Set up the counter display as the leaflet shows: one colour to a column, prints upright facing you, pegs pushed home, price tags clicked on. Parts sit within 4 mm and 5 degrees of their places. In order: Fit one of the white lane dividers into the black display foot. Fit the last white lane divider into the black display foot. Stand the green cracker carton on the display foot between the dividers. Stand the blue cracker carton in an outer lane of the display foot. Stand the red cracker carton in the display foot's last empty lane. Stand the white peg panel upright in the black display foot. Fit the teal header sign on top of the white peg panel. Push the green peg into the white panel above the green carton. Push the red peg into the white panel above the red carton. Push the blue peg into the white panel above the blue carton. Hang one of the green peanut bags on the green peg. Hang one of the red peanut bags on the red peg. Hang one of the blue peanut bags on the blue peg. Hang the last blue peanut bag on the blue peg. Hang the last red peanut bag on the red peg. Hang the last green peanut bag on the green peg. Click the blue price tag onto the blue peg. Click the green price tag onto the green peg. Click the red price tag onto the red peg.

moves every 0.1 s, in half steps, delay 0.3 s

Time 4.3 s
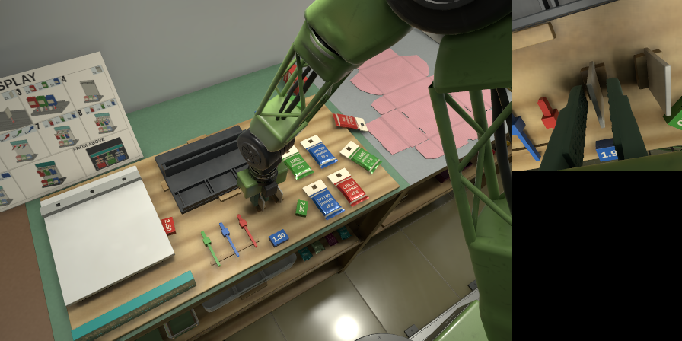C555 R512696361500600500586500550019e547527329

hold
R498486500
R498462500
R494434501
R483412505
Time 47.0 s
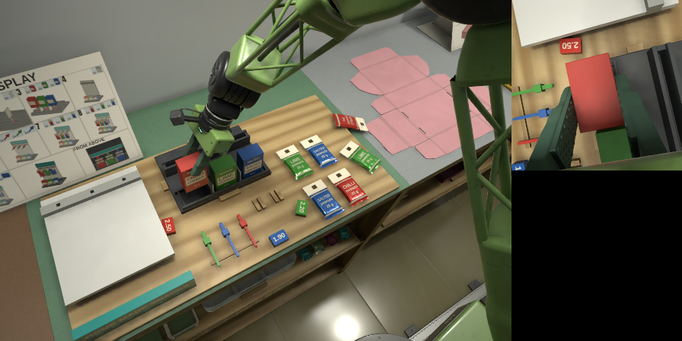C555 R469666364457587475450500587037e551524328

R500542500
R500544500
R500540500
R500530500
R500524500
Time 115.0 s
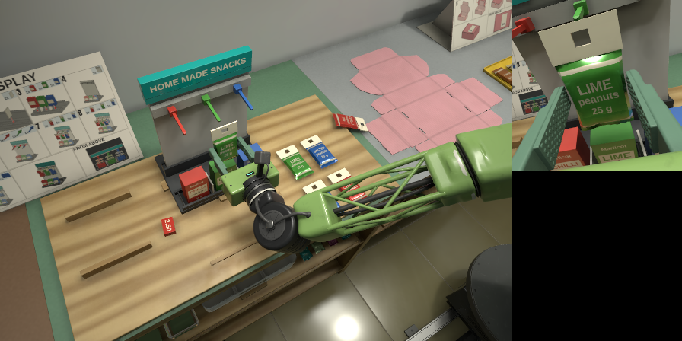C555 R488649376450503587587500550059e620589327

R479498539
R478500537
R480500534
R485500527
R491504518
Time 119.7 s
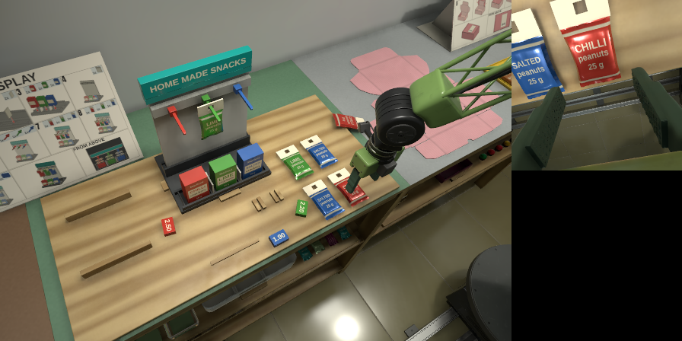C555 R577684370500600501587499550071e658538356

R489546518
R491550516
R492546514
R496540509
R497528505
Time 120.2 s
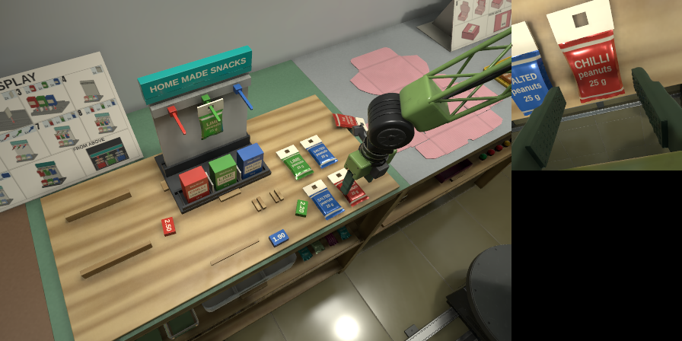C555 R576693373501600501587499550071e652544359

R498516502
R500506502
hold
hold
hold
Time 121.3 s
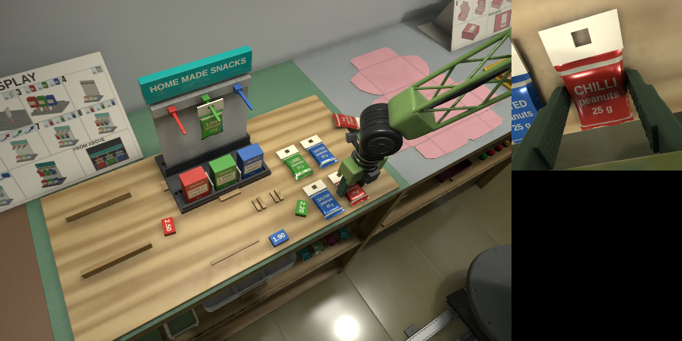C555 R575699375501600501587499550059e649548361

R496488499500500502500
R492466499502500502500
R471456497509500504500
R434460494521500512500
R409468490530500517500
R401468490532500519500
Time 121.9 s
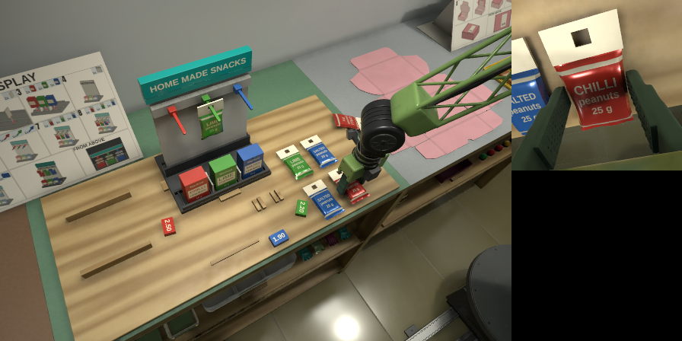C555 R572693374499600503587500550059e651546359

R398470488534500518500
R398470488534500520500
R396468489534500520500
R397466491532498521500
R398468488534498520500
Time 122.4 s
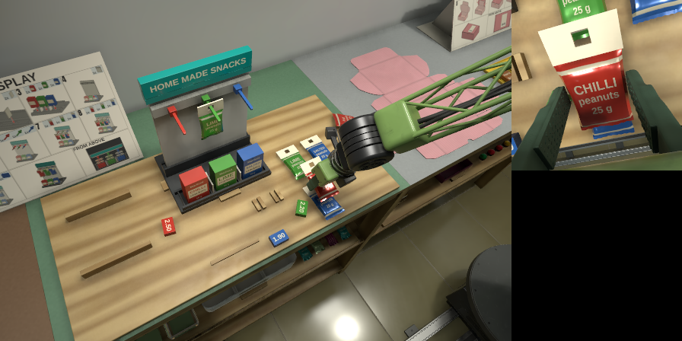C555 R546685371483593531587499550059e645551346

R398466488534500520500
R398466486534500520500
R398464488534500520500
R400462486535498522500
R400464486534498520500
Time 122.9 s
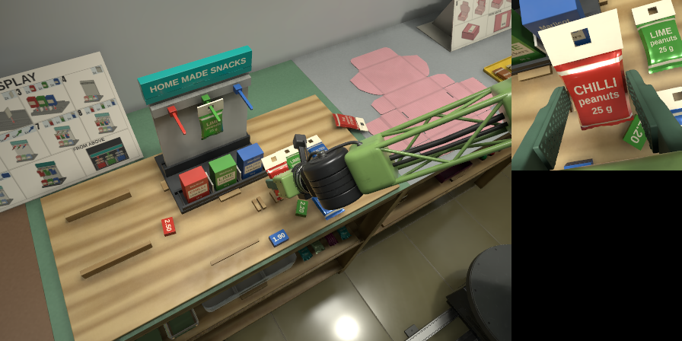C555 R518675368468576557587499550059e634564334

R400464486534500520500
R400464486534500520500
R404464485534498520500
R408464484532498519500
R423470488528498517500
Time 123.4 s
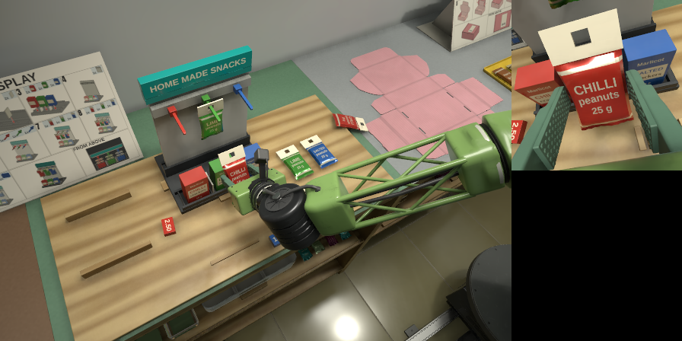C555 R491665364457549576587499549059e622585325

R448480491521500512500
R473488495512500508500
R489496498
R498498500
hold
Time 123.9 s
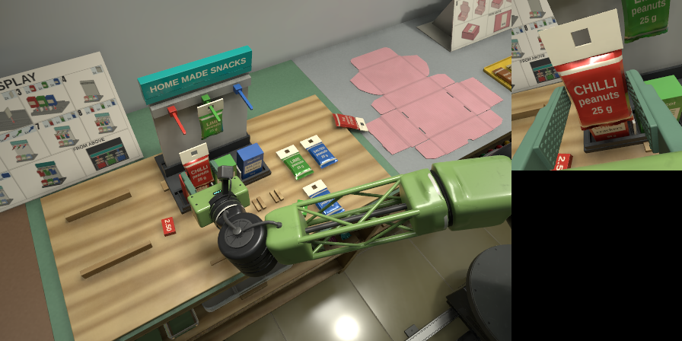C555 R473658361452527584587500550059e613606320

hold
R500500500
R500498500502500500500
R498494502504500501500
R497488505509500504500
R496478509516500509500
R492470514523500512500
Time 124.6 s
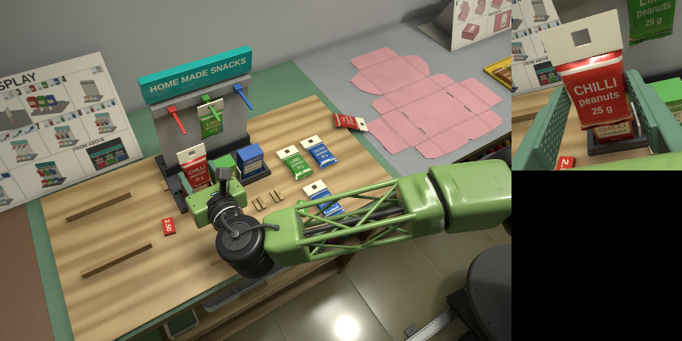C555 R473658361452525584587500550059e613607320

R491466518525500512500
R489468520523500512500
R486476525516498509500
R481488532509498504500
R479494539504500501500
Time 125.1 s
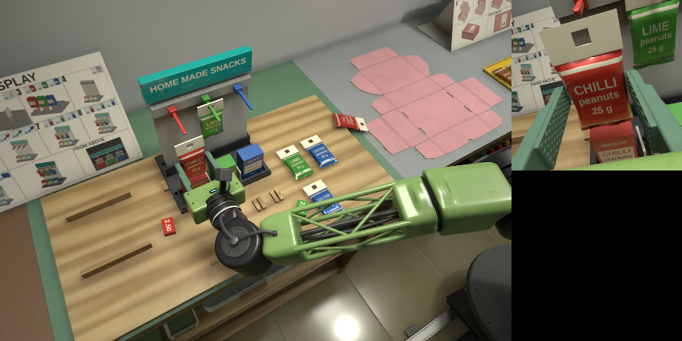C555 R471649365450504587587499550059e612611321

R477498539
R478500537
R480498534
R485502529
R489504520
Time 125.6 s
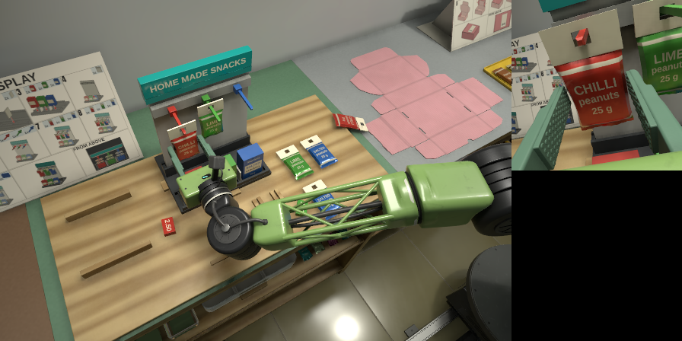C555 R466648374450500587587499550059e609619327

hold
R498502500
hold
hold
R500500500500500500510
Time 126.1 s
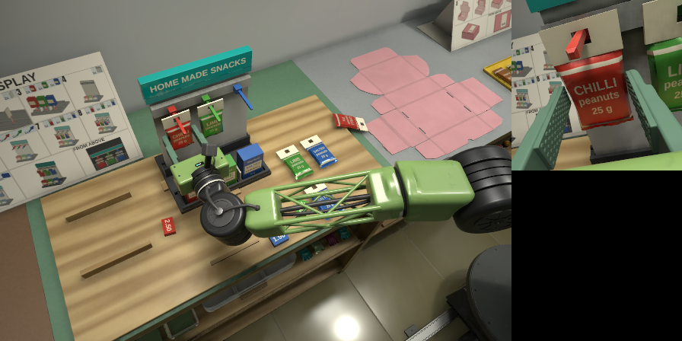C555 R463648379450500587587499550059e607624330

R500500500500500500509
hold
hold
R502500498500500500503
R509500484
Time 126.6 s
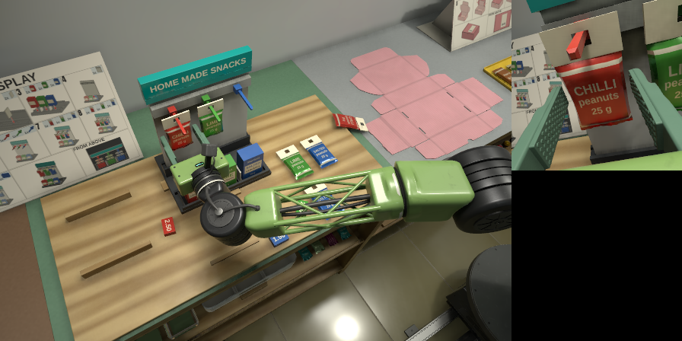C555 R463648379450500587587499550068e607624330

R521502468498500500500
R540508462491500496500
R555516468484500489500
R567522479475500484500
R571534489468502481500
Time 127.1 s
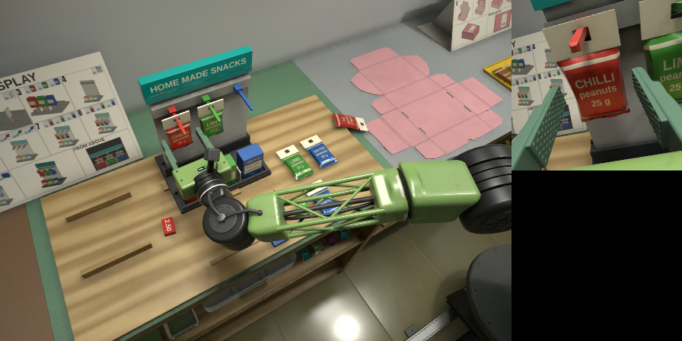C555 R467649373450502586586499550071e610615326

R574534494466502480500
R574536494464502480500
R576534494464502480500
R576534492464502480500
R575532490464502480500
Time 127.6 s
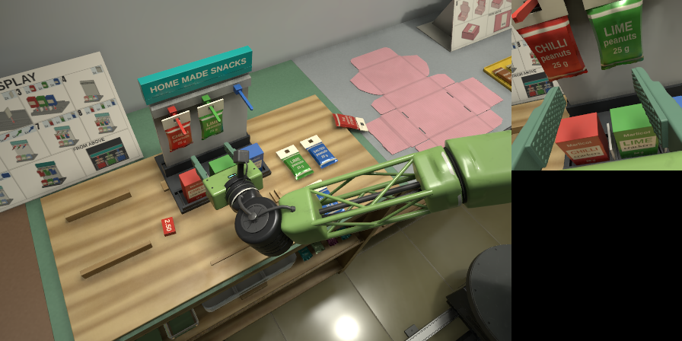C555 R485657370452529583586499551071e621587326

R576532492464500480500
R576532492465500478500
R577532490465502478500
R577532488464502480500
R577530488464500480500
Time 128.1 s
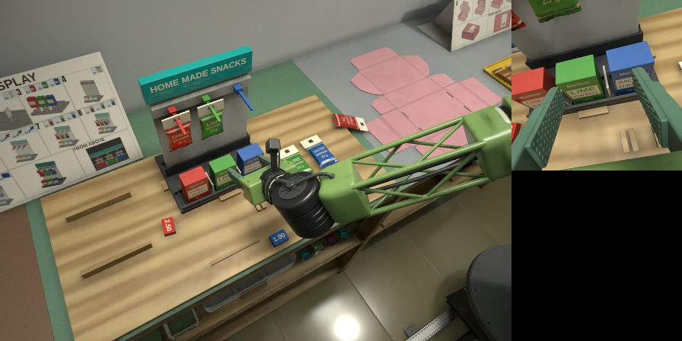C555 R506665368460561568586500551071e632568331

R575528488464500480500
R577530488464500480500
R577528488466500480500
R577526486466502480500
R577526486463502478500
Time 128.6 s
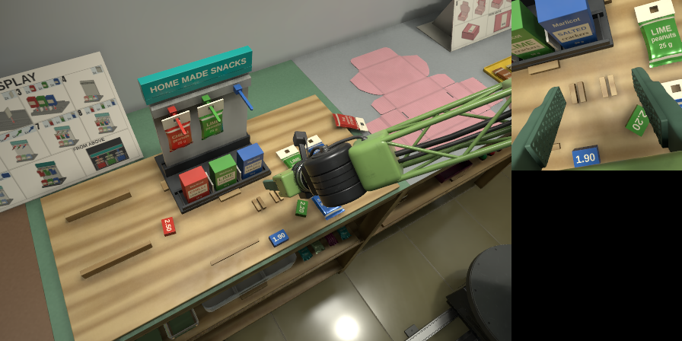C555 R527674365474585545586500550071e641555338

R577524486464500480500
R573524489466500482500
R569520487468500481500
R551516491475500486500
R531510494484500491500
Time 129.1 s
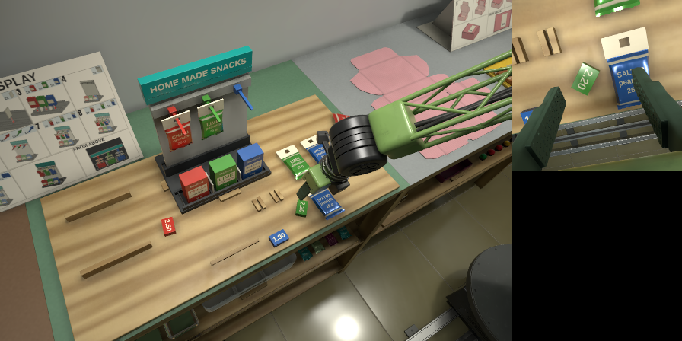C555 R549681361491598516587500550071e647548346

R513504495
R502502500
R500500500498500500500
hold
hold
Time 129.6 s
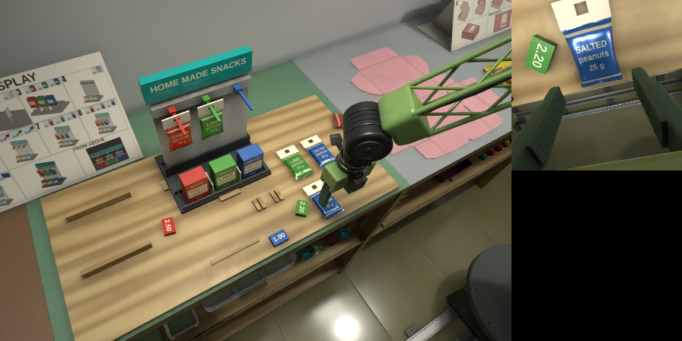C555 R559684359500600501587500550071e648548350

R495516507
R493534516
R491548518500500498500
R492548514
R492546512
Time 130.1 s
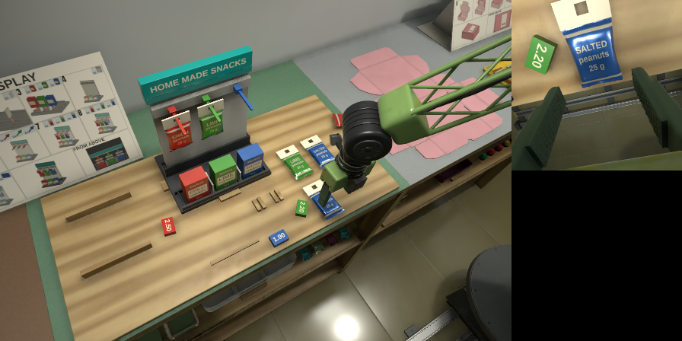C555 R558686360500600500587500550071e646550351

R496540509
R497526507
R499516504
R498508502
hold
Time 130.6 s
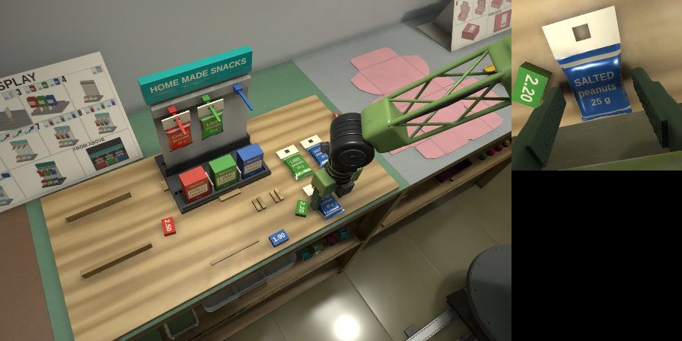C555 R556698364501600500587499550071e640557354

hold
R500500500500500500482
hold
hold
hold
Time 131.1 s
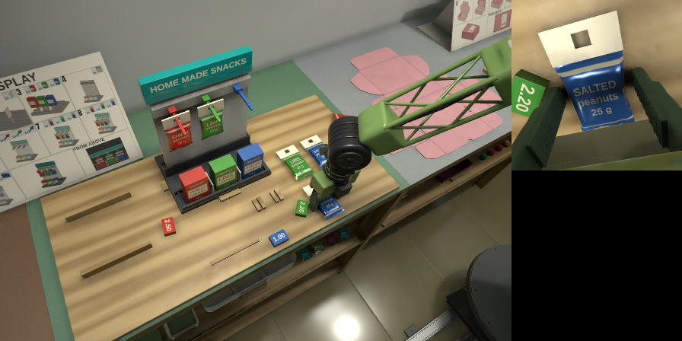C555 R556699364500600500587500550069e640558354

R500496500
R498476500502500502500
R492458503507500503500
R479456508516500509500
R462466515525500514500
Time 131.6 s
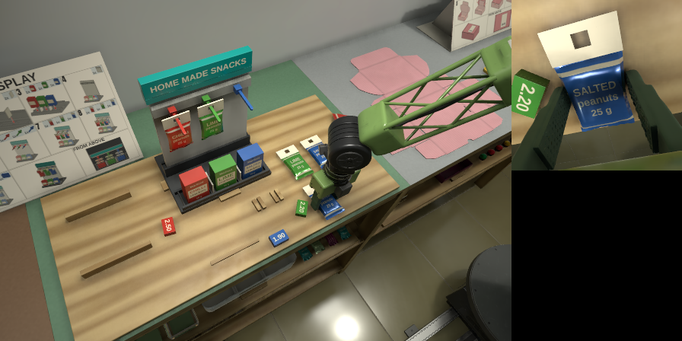C555 R556698364500600501587500550059e641556354

R452466517530500517500
R449468520532500519500
R451468519534500520500
R451468519534500520500
R451466519534500520500
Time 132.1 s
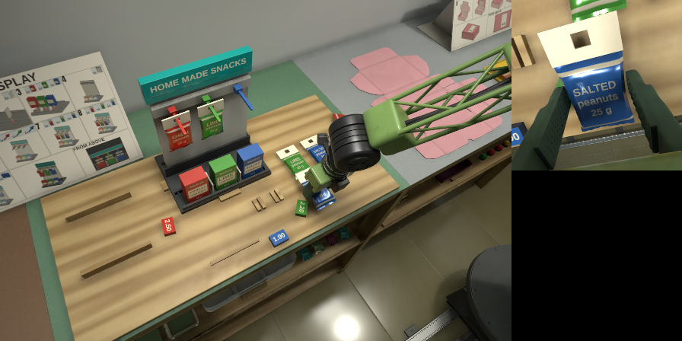C555 R546687368488597522587500550059e643553347

R451468519534500520500
R450466517534500520500
R450464517534500518500
R450462517534500518500
R452464517534500520500
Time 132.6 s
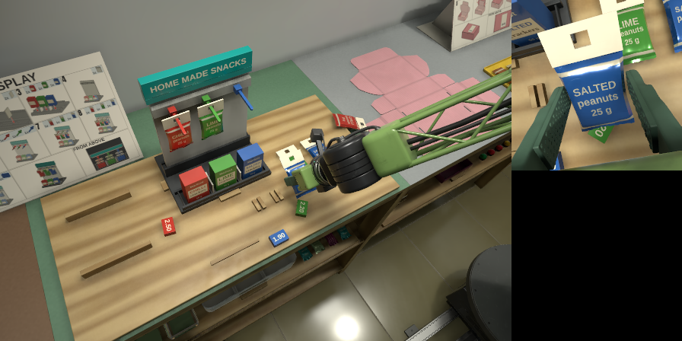C555 R533678373472582550587500549059e641555340

R452464517534500520500
R452462515534500520500
R454460515534500520500
R454462515534500518500
R456464514532500519500
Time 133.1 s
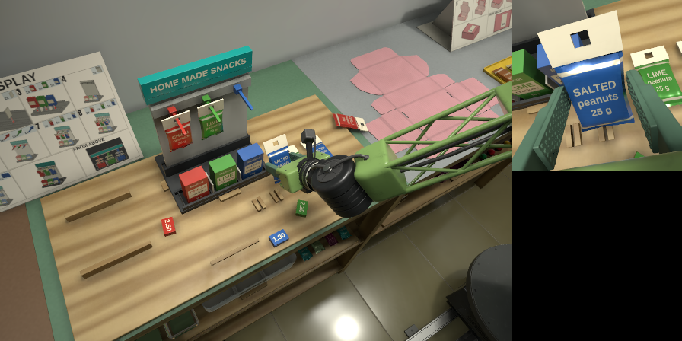C555 R519667378458554573587500549059e637561334

R459466512530498517500
R469474508523498514500
R481482506516500509500
R492492501509500504500
R498498500
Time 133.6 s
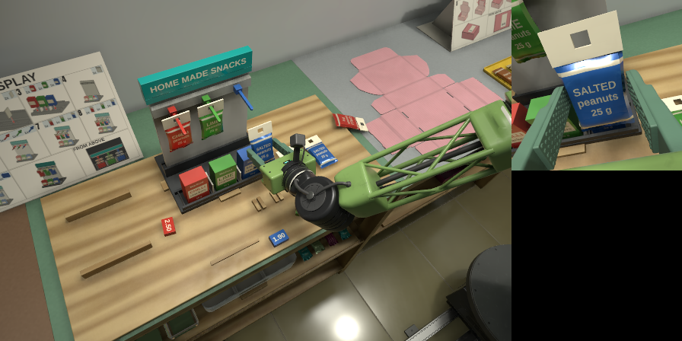C555 R509659381452530583587501550059e631569332

hold
hold
R498496502504500501500
R497488505509500504500
R494478509514500510500
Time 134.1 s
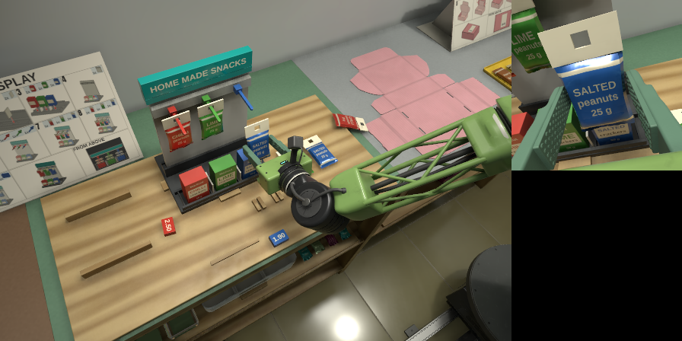C555 R508658381452526584587500550059e630571332

R492468512521500512500
R491466516525502512500
R489468520523502512500
R485478529516500509500
R482488534
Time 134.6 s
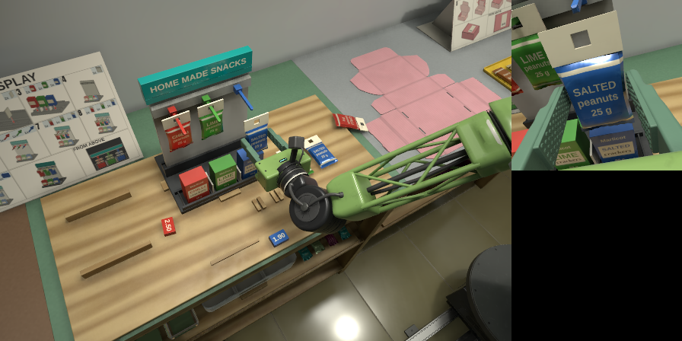C555 R506651384451509587587500549059e628574332

R480494536502500502500
R480496536
R478500537
R480500536
R485502527
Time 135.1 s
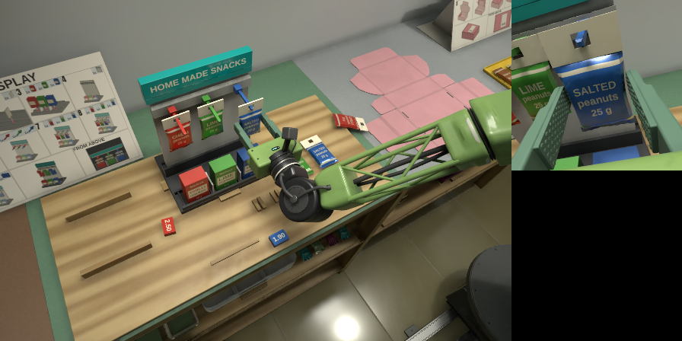C555 R501647393451501587587500549059e625578338

R489504518
hold
hold
hold
hold
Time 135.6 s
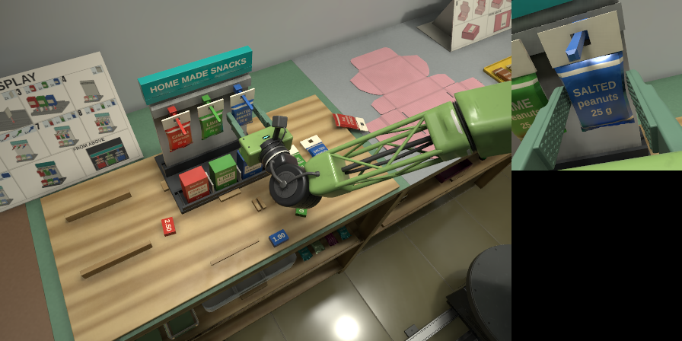C555 R497648399451501587587500549059e623582342

R500500500500500500510
R500500500500500500509
hold
hold
R506498491500500500503
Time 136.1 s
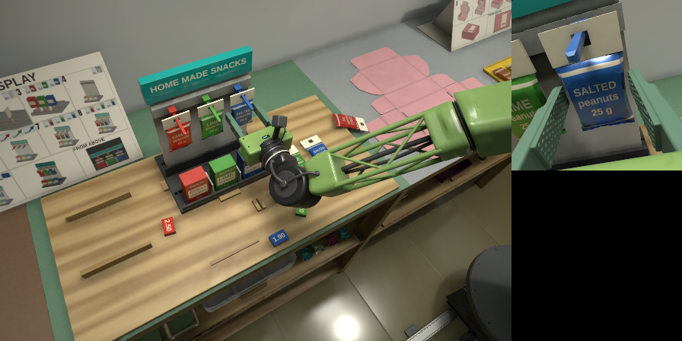C555 R497648399451501587587500549068e623582342

R516498475
R526502465495500497500
R537514469488500492500
R544522484479500488500
R545528502471500485500
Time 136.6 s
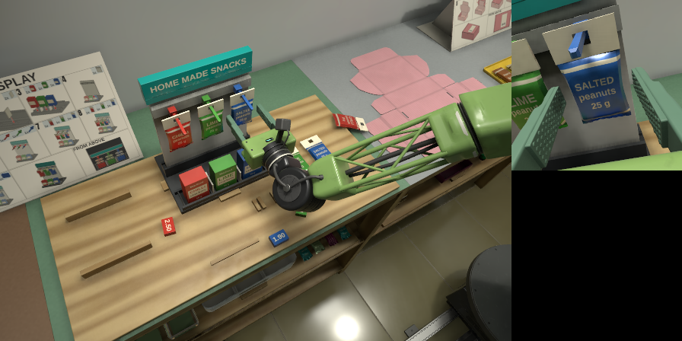C555 R501648394451502587587500549071e625578339

R547532512468500481500
R547534514466500480500
R547534510466502480500
R547532510466502482500
R546534508466500482500
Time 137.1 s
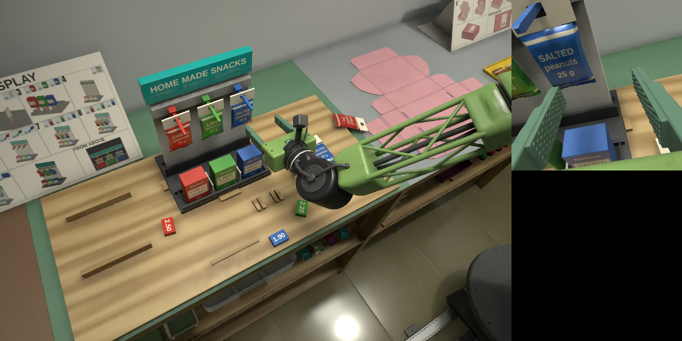C555 R513656394453531582587500550071e634565340

R548532509466500480500
R548532507466500480500
R548532509466500480500
R548532509466500480500
R550530505466500480500
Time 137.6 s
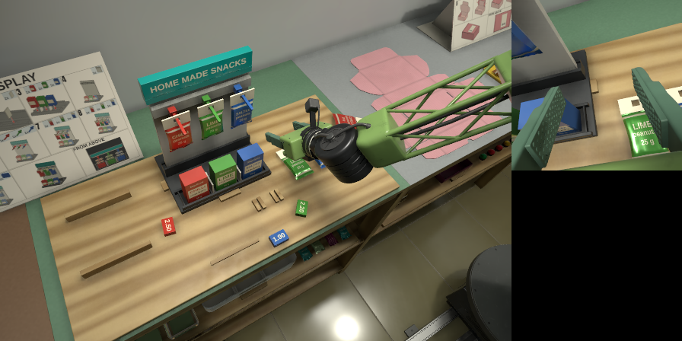C555 R528666397463565566587500550071e642555347

R550530505466500480500
R550530507466500480500
R550528507466502480500
R552528505466502480500
R552528505466500480500
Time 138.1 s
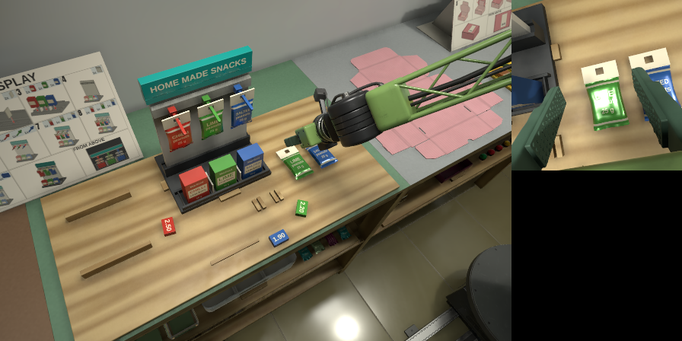C555 R540674398475586545587499550071e647550357

R549526503466500482500
R549524503466500482500
R549524503468500479500
R541520503472500483500
R527512501480500489500
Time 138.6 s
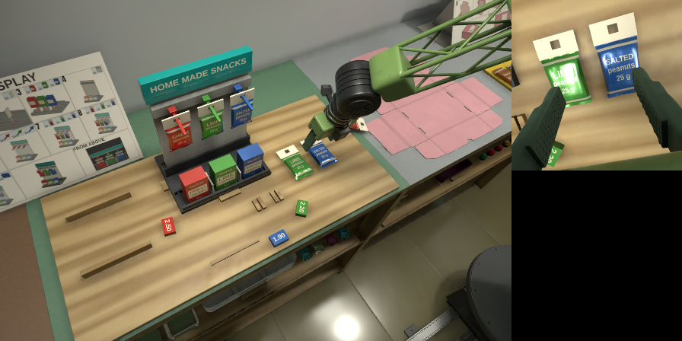C555 R553681399491598516587500550071e649549368

R516506501489500494500
hold
hold
hold
R497516507
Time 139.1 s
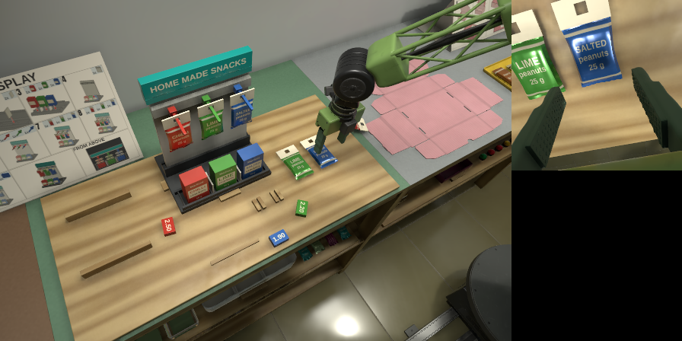C555 R560684400500600501587500550071e649551374

R492534514
R491548518
R491548518
R492546514
R494542509
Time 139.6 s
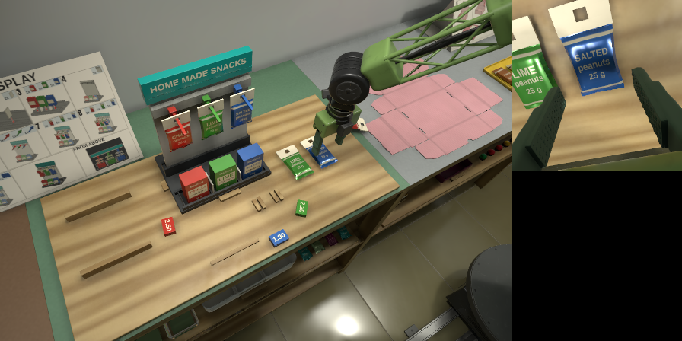C555 R559690402500600501587500550071e646556376

R497526505
R498516502
R500508502
hold
hold
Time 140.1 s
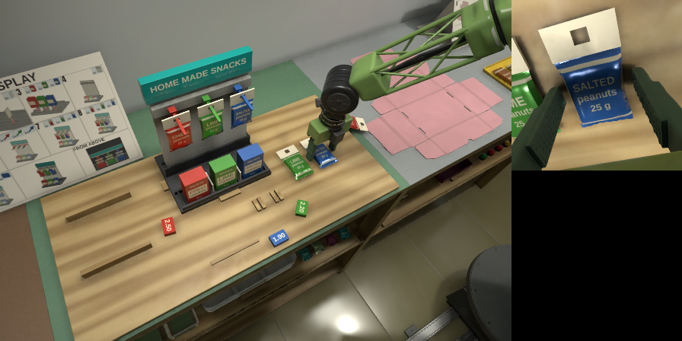C555 R557699405500600501587500550071e642562379

hold
R500500498500500500482
hold
hold
hold
hold
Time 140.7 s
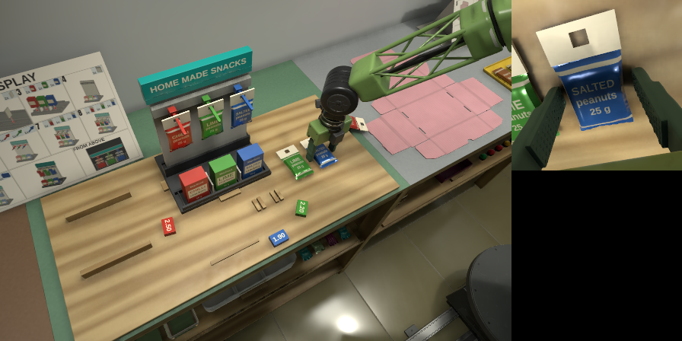C555 R558699405500600501587500550068e642562379

hold
R498496500
R496478501
R493456497505500503500
R480450491516500509500
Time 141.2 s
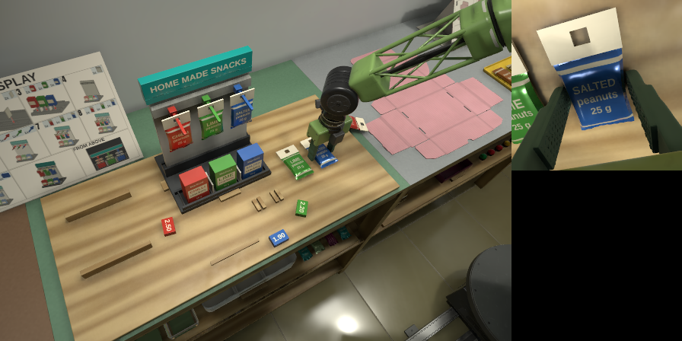C555 R557699405500600501587500550059e642562379

R465454486525500514500
R456458484532500517500
R454458482534500518500
R454458482534500518500
R454456482532500519500
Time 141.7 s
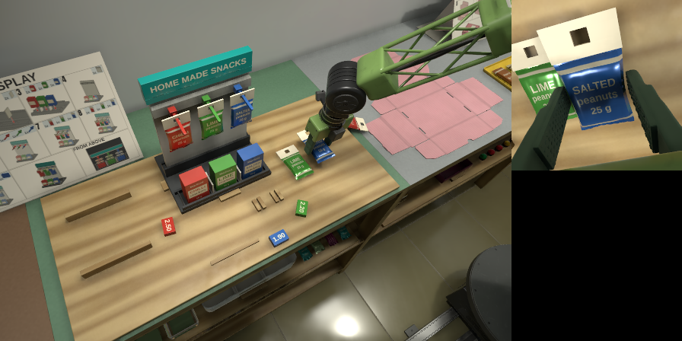C555 R551687402491598517587500550059e645555370

R456454482532500519500
R456456482534500520500
R454458480534500520500
R451460478534500518500
R451464478534500518500
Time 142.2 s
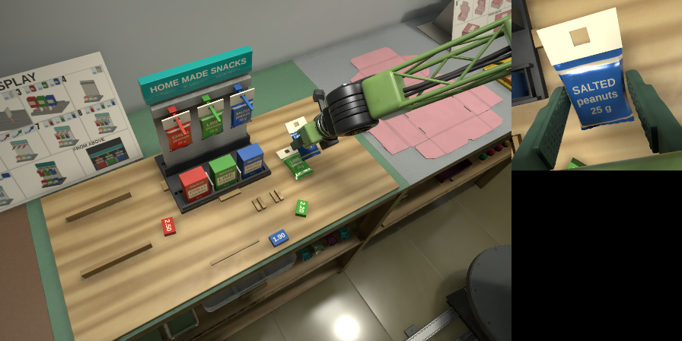C555 R538675397475586545587500549059e646551356

R451470475534500518500
R448474473534500520500
R444476472534498520500
R446478469534498520500
R448480471534500518500
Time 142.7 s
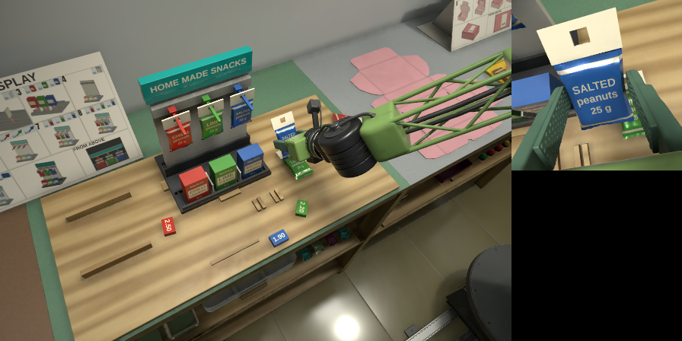C555 R525666391462563568587500549059e641556344

R448480471532500519500
R453480474530500517500
R465486478523500514500
R479492486516500509500
hold
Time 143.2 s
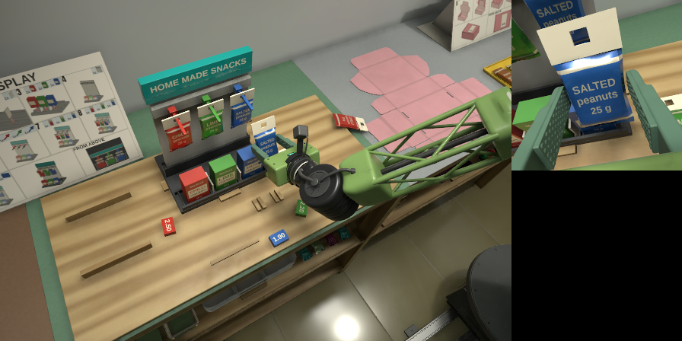C555 R510659383453534582587500550059e632568334

R498500498
hold
hold
R500494502504500501500
R499488506509500504500
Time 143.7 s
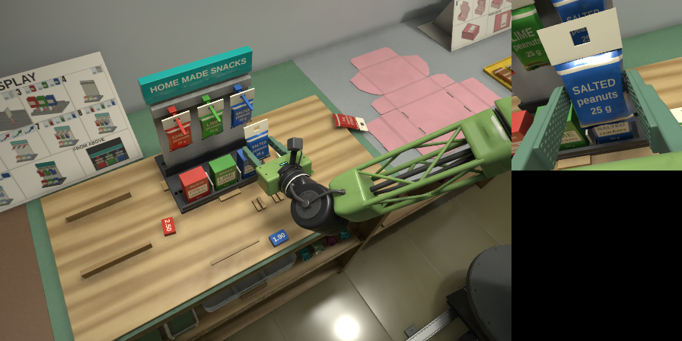C555 R508658381452526584587500550059e630571331

R496478509514500510500
R492470514521502512500
R491464516525502514500
R489468520523500514500
R489478526516500509500
